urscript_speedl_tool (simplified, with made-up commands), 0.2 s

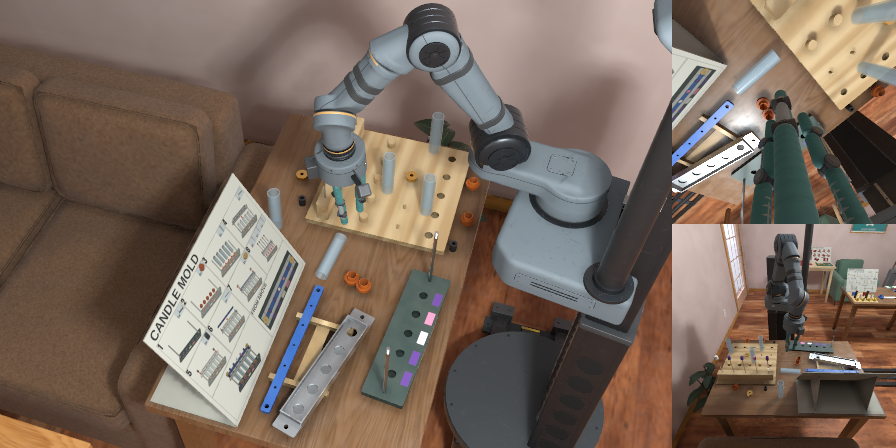R 15 1317 1095, 9 99 6, 31 -8 95, 36. Base. Camera 1498, -1 78 62, 100 1 0

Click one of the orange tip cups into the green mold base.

speedl(in_tool([-0.048, -0.159, 0.125, -0.08, -0.06, -0.16]), a=5)
rq_move(186)
set_base([0.000, 0.000, 0.00])
